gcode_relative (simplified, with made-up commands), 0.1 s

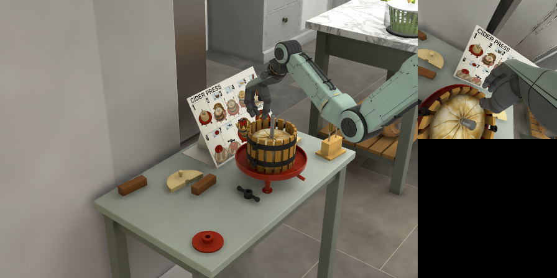R 719 -171 210, -12 6 -99, 97 -22 -13, 27, tips 20 33 148, 31 80 150, 8 80 150, -13 48 79. Base. Camera -206 1254 1072, 55 -68 -49, -78 -62 -2

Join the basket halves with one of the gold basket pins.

G91 G1 X-12.7 Y-17.7 Z0.3 A-0.5 B-0.6 C-2.0 S27.3
